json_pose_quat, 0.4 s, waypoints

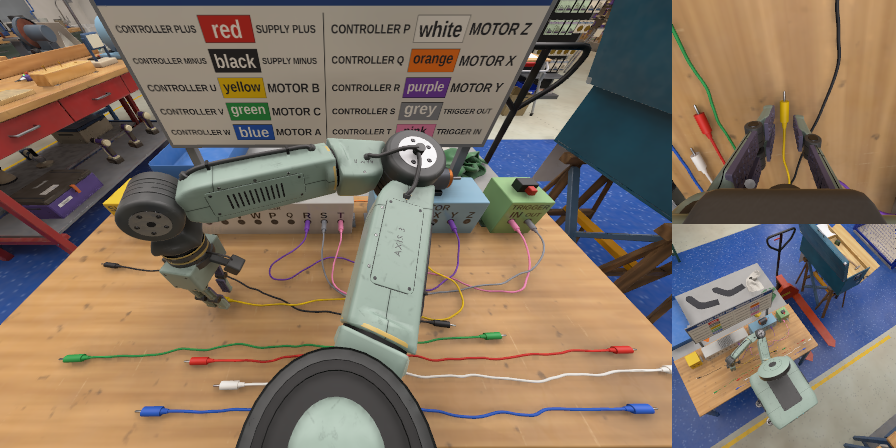R 456 242 36, 0 3 -100, 99 -15 0, 24. Base. Head 0 46. Camera 237 0 477, 69 0 -72, 0 -100 0
{"arm": {"position": [0.456, 0.242, 0.036], "rotation": [0.009, -0.758, -0.652, -0.008], "gripper": 0.024}, "base": [0.000, 0.000, 0.000], "head": [0.002, 0.807]}

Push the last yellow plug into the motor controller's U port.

{"arm": {"position": [0.456, 0.242, 0.019], "rotation": [0.004, -0.756, -0.655, -0.006]}, "head": [0.005, 0.805]}
